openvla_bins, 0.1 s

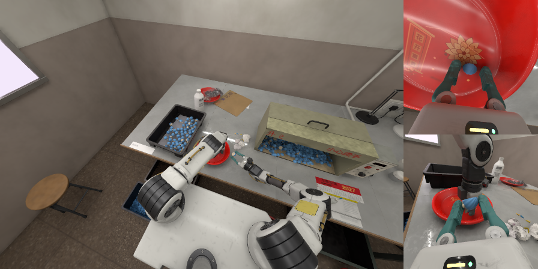R 219 138 893, -72 -56 41, 64 -76 8, 27. L 133 129 1040, 1 58 82, 97 19 -14, 36. Camera 1676, 0 -60 -80

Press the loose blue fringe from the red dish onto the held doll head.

128 128 128 128 128 128 0 128 128 128 127 128 128 91
